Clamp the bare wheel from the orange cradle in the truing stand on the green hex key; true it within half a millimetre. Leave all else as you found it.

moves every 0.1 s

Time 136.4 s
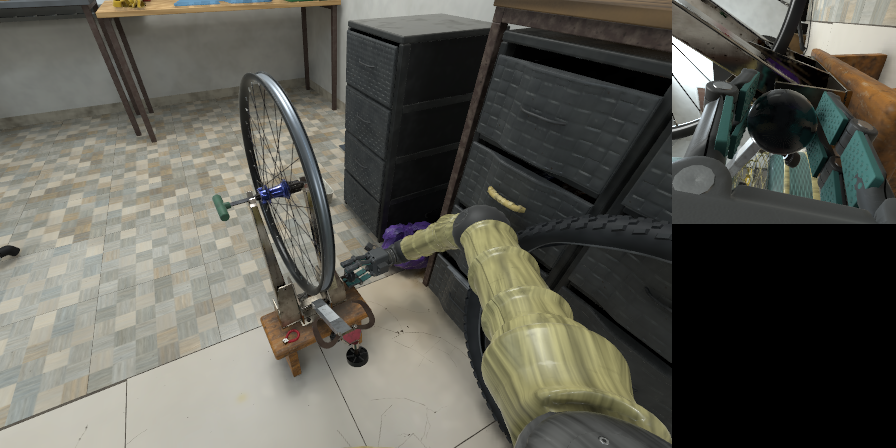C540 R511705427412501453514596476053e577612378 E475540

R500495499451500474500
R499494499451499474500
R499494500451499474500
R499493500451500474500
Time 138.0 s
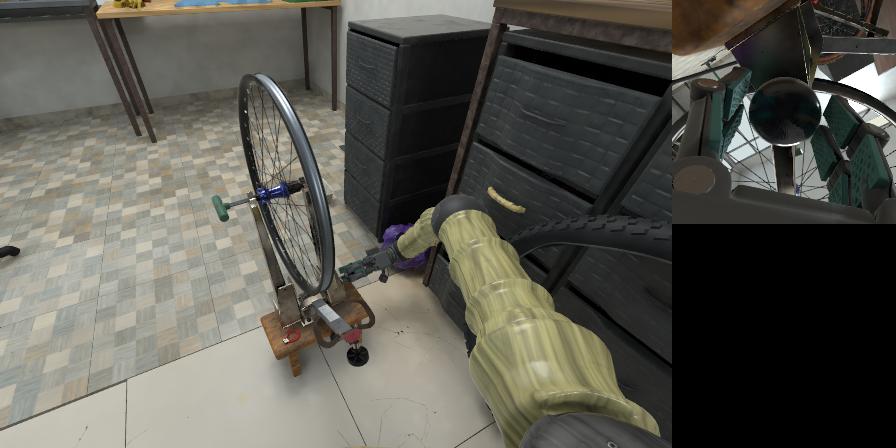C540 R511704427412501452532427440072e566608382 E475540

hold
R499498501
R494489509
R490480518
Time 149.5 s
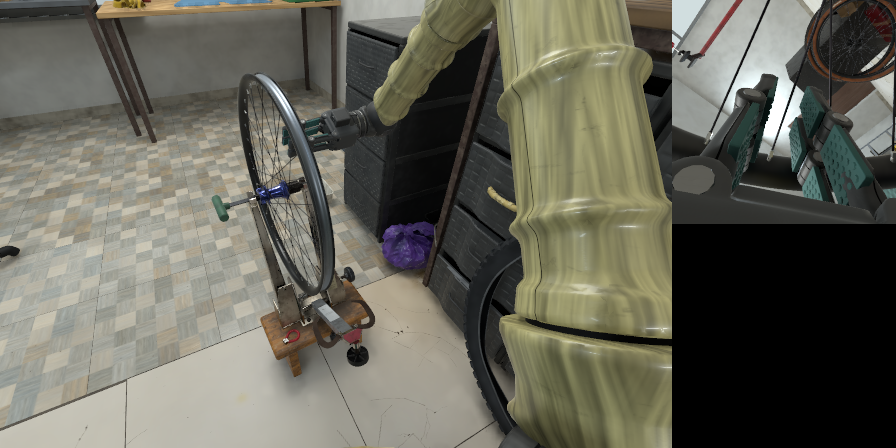C540 R476579415411505455542544421024e550493356 E475540

hold
R500500499500500500476
hold
hold
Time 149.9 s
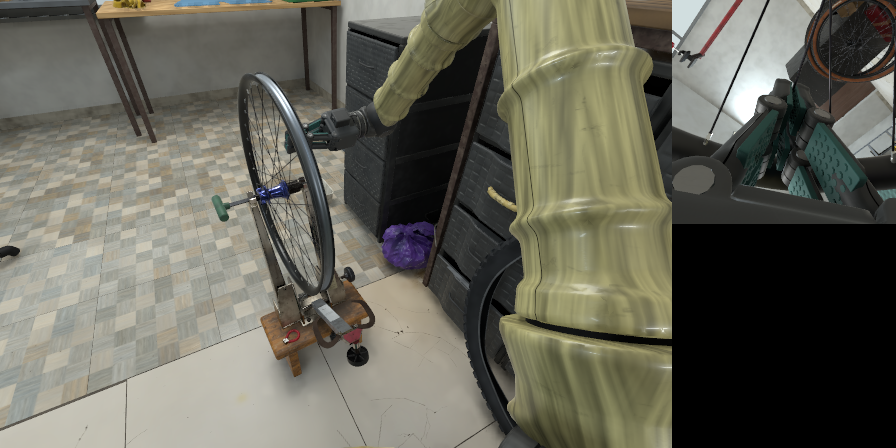C540 R476579415411505455542544421001e550493356 E475540

R500499500
hold
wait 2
R505506492505500503500
R509513483510500505500e510498499
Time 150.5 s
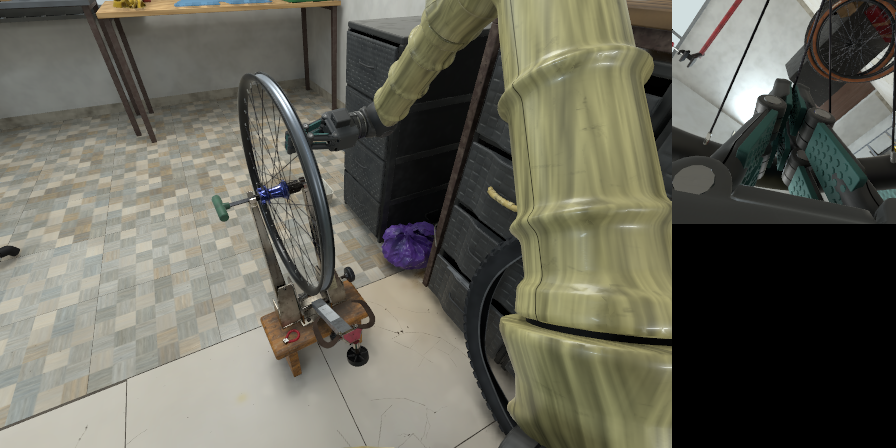C540 R477580414411505455542547422001e551493356 E475540

R512520478513500507500e513499499
R513523477515500508500e516502501
R513527476516500508500e518506503
R512528478515500508500e517508505
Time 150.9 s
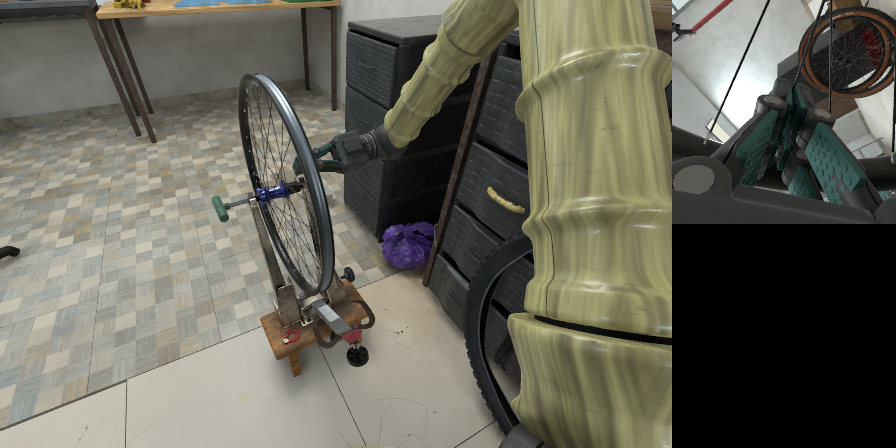C540 R482589404410503456535567434001e558494356 E475540

R510526482514500507500e514510506
R508522486511500505500
R504513493507500503500
R501504498
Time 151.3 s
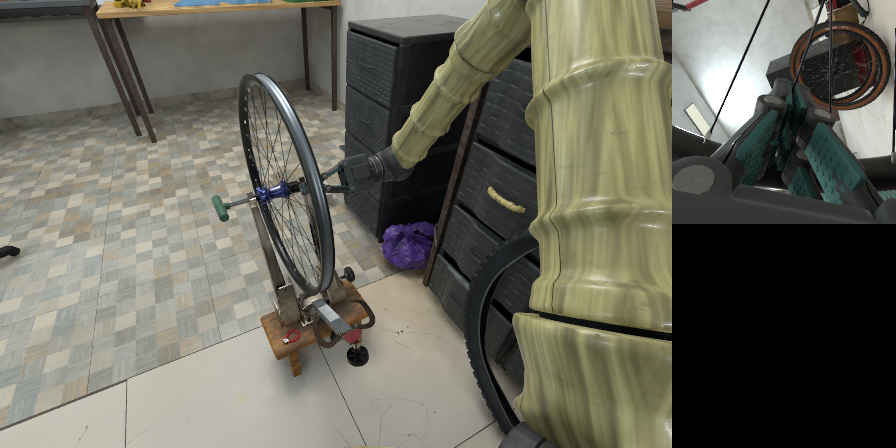C540 R486598398410503457528579445001e563498358 E475540

hold
hold
R500500500500500500510
R500500500500500500508
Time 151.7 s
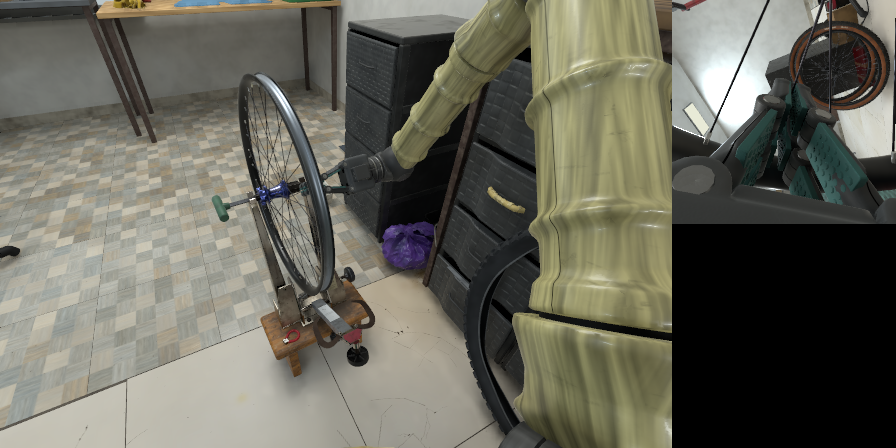C540 R486598398410503457529579445010e563498358 E475540

hold
hold
hold
hold
R506499503
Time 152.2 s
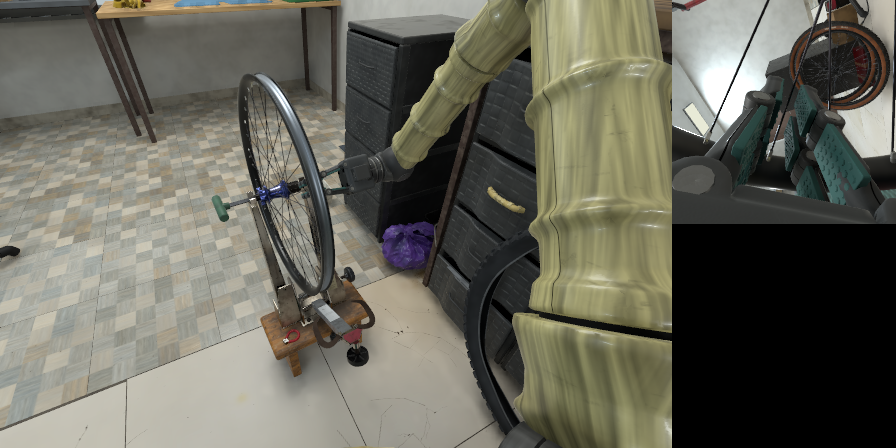C540 R486598398410503457529579445014e563498358 E475540

R516499508
R526498513501500499500e511502500
R532497516e511500498
R528491515502501495500
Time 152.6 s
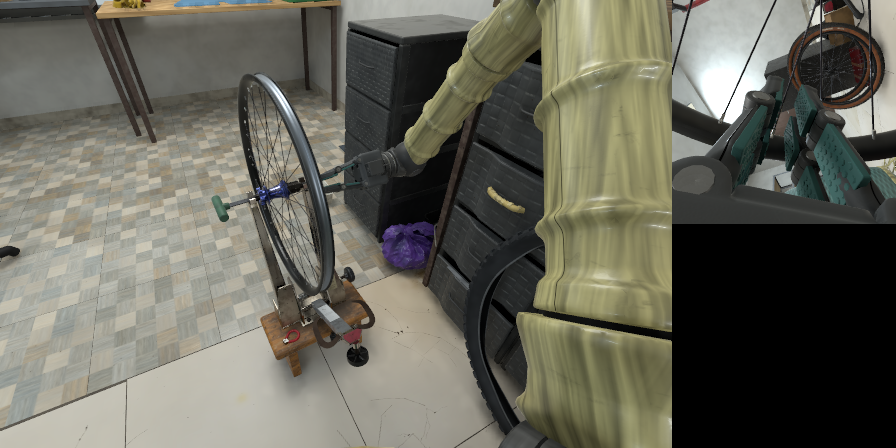C540 R496598403410504457529579446014e567498358 E475540

R518483512503502491500
R509477508504502489500
R505479505505502489500
R503486504503502492500
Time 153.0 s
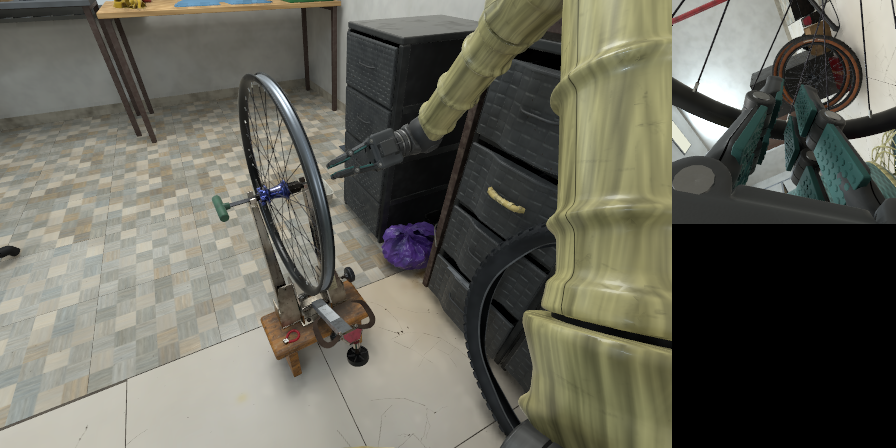C540 R502590407410519460539577449014e566489350 E475540

R501493502501501496500
hold
hold
hold
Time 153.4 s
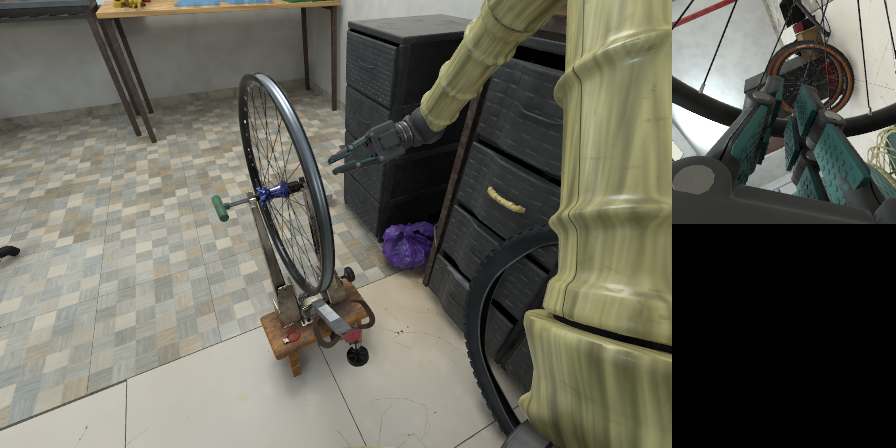C540 R502588408411523461541576450014e564487349 E475540

hold
B499500500
B491500500
B477500500
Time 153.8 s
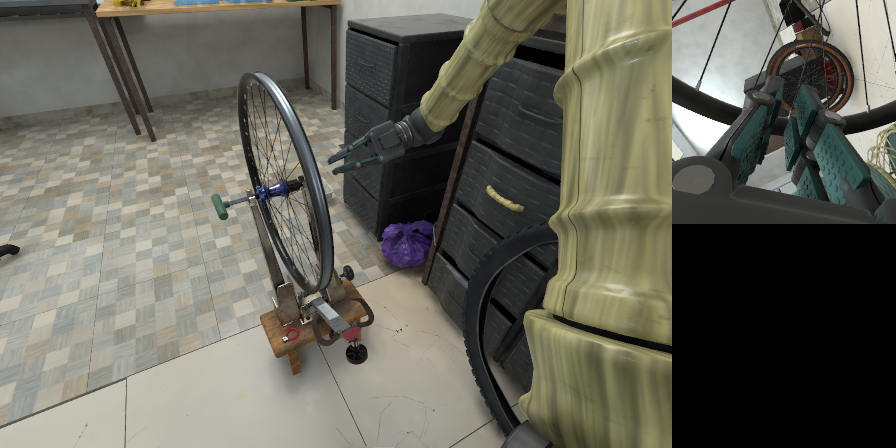C540 R502589407411523461541576449014e564487349 E475540

B462500501
B452500501
B446500501
B446500500
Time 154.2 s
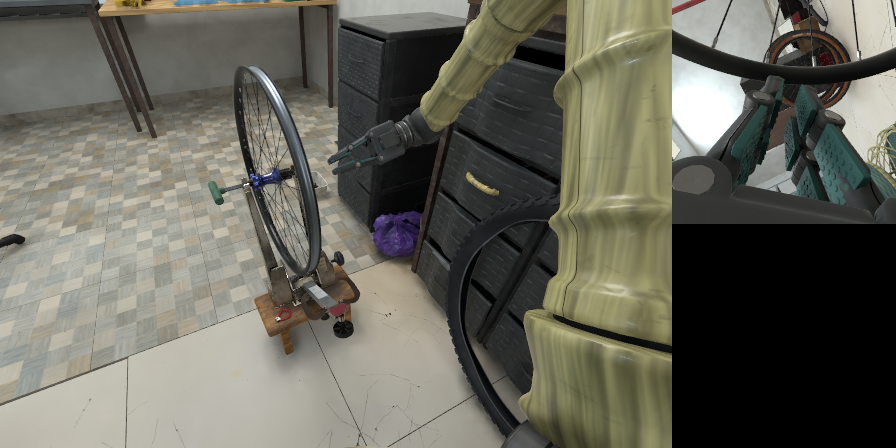C540 R502588408411523461541576450014e563487351 E475540

B452500500
B464500500
B479500501
B490500505
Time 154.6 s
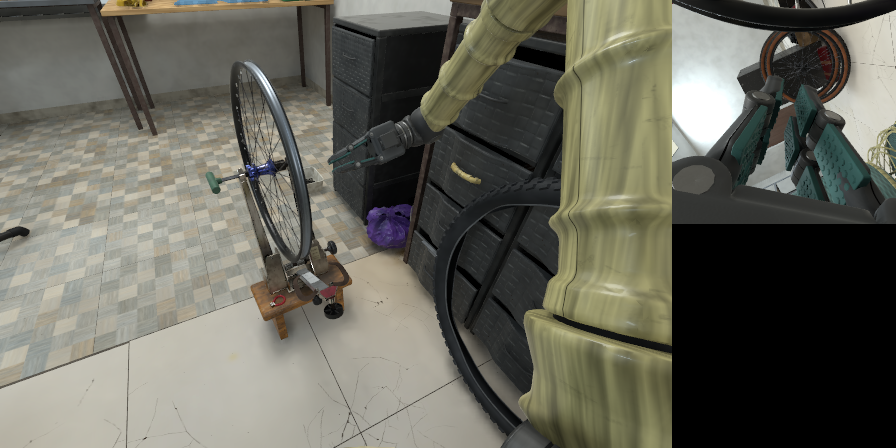C540 R502588408411523461541576450014e564487349 E475540

B488500518
R498500500 B478499535
B469499551
R497499499 B464498560
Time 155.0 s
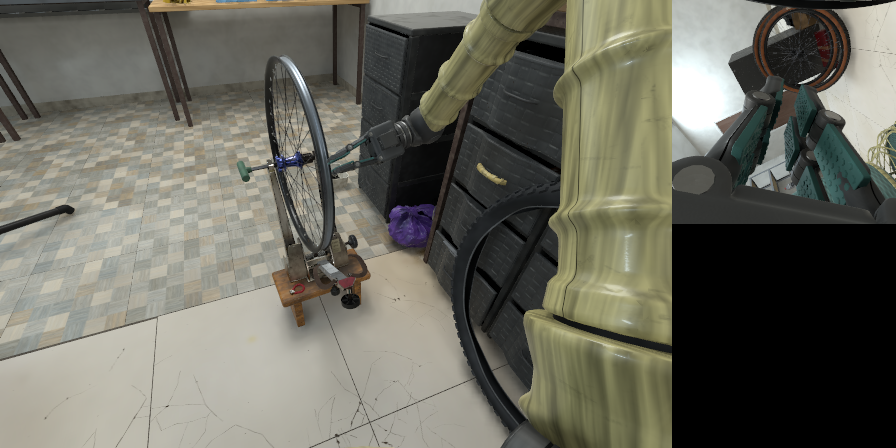C540 R502588408411523461541576450014e566487349 E475540

B463498562
B466498556
B473499543
B484499525
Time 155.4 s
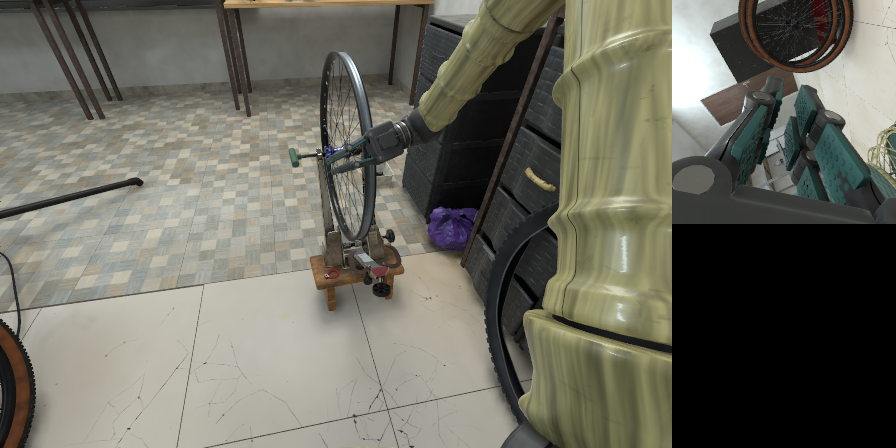C540 R501588408411523461541576450014e565487349 E475540

R502500500
Re498499500
R501500500
hold
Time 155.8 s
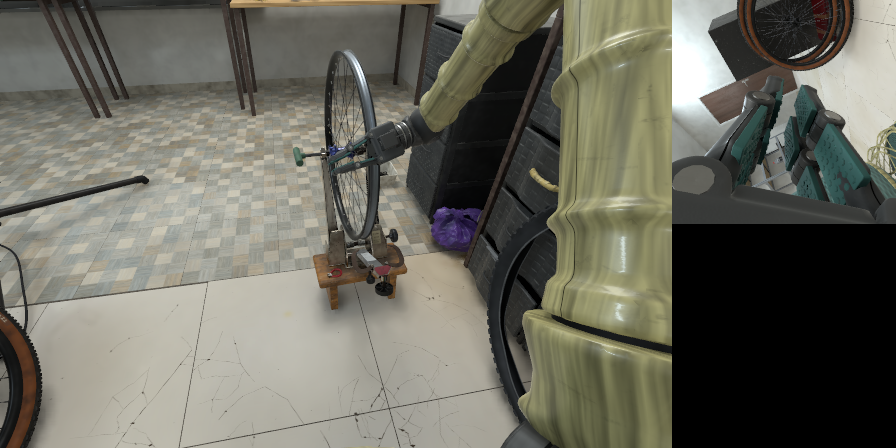C540 R502589408411523461541576450014e563487349 E475540

hold
E499500
E489494
E474486
E466482
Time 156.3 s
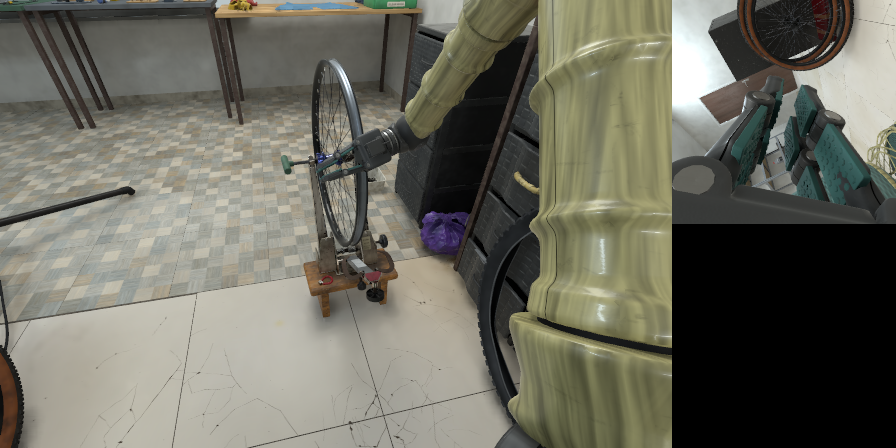C538 R491589407413523456544576452014e556487352 E471538

E473486
hold
hold
hold
hold
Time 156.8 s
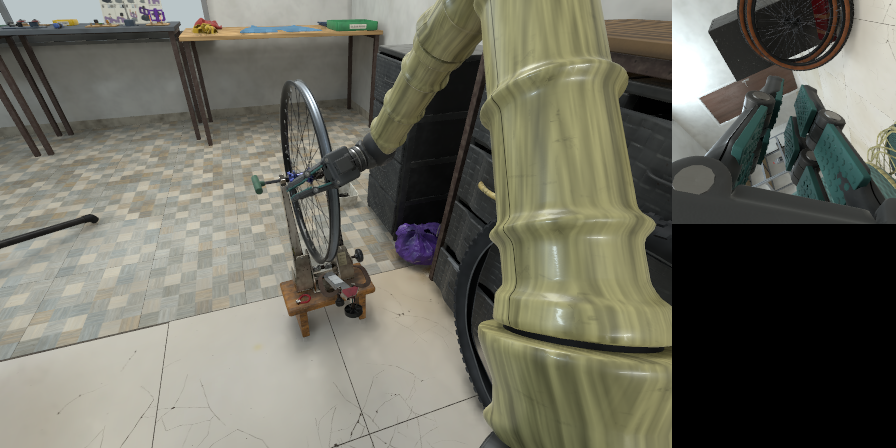C536 R478590406417523450547576456014e547488355 E467536

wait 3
R498501499500500499500
R494506499499501495500e494499499
R489513498497503491500e489498498
R484519496495505487500e484497497
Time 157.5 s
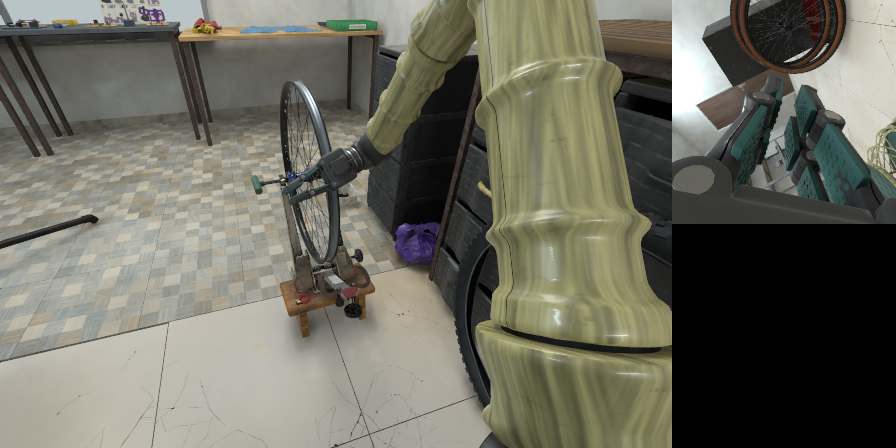C536 R476592405417526450551573454014e544488355 E467536

R480526495494507482500e478496496
R477532494494509478500e472495494
R477536494494512476500e468495492
R478540494494514474500e464495491
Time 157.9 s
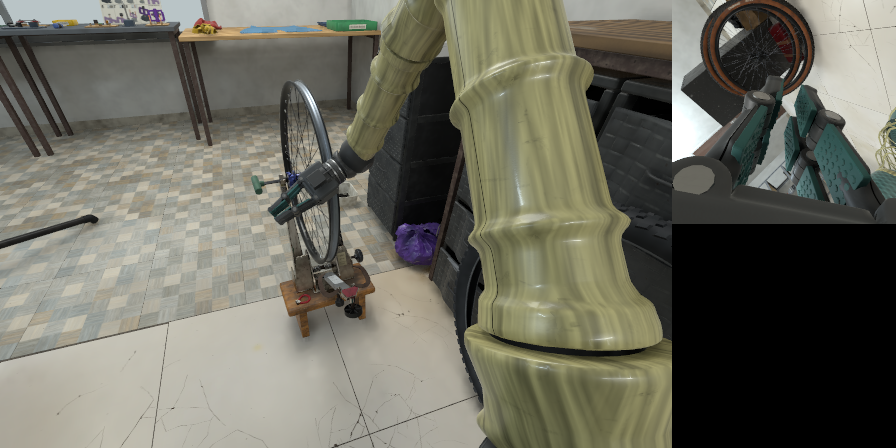C536 R467606403423547458563549440014e533486353 E467536

R480543493495516473500e462496490
R482544493496517472500e460497488
R486543493497519473500e459498487
R490541494499520475500e460499486
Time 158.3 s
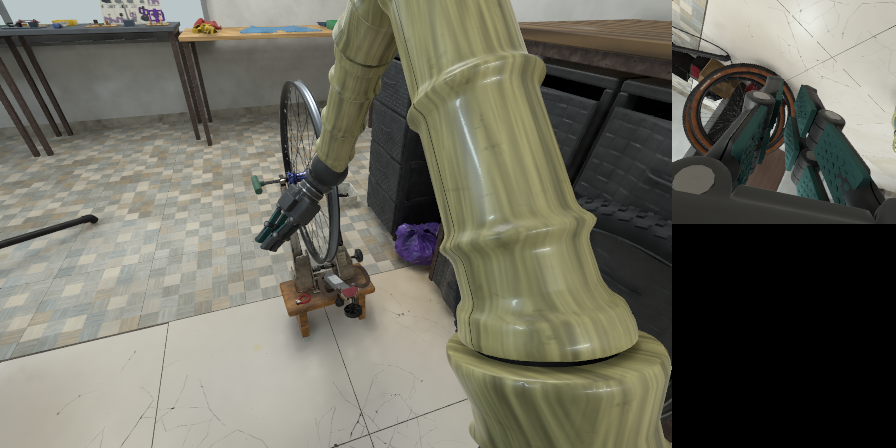C536 R459625400438573471559519422014e517486349 E467536

R493538495501520477500e461500486
R496534496502519480500e464501486
R498528496504517483500e468501487
R500523496504515485500e472502487
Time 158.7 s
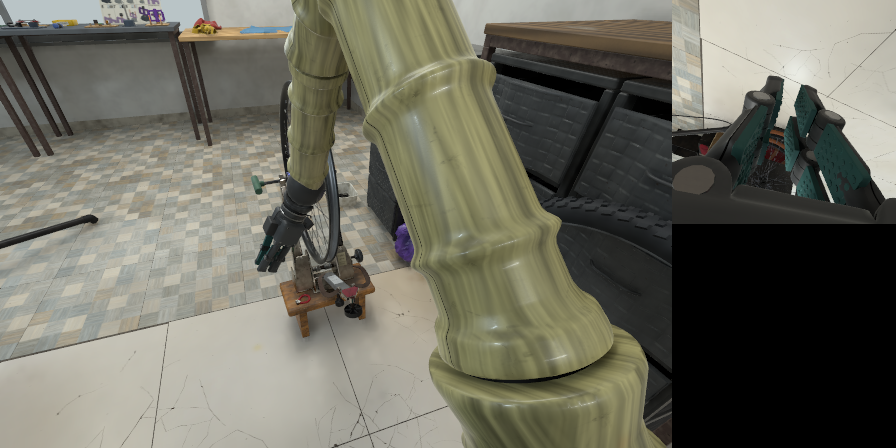C536 R457640398457589488539506408014e502487344 E467536

R500517498504513489500e477502489
R501513498503510492500e482502492
R501509498503506495500e487501494
R500504499502503497500e493501497
